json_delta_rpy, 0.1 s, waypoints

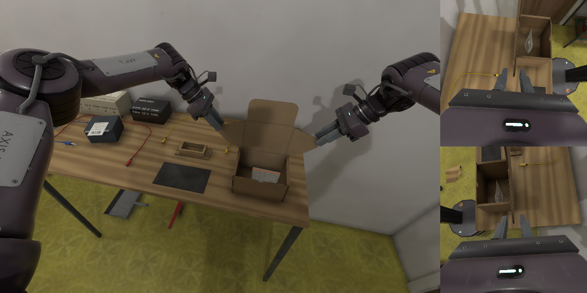R 664 -186 195, 0 59 -81, 100 0 0, 26. L 665 144 194, 0 -61 -79, -100 0 0, 26. Base. Head 13 44. Camera 138 18 617, 70 16 -70, 22 -97 0

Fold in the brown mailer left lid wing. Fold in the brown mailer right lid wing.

{"right": {"position": {"x": -0.2, "y": 16.5, "z": -23.7}, "rotation": {"roll": 0.6, "pitch": -0.3, "yaw": -0.7}}, "left": {"position": {"x": -0.7, "y": -17.1, "z": -22.1}, "rotation": {"roll": -0.1, "pitch": 0.1, "yaw": 0.2}}, "base": {"forward": -0.1, "left": 0.0, "turn_left": 0.0}, "head": {"pan": -0.5, "tilt": 0.1}}
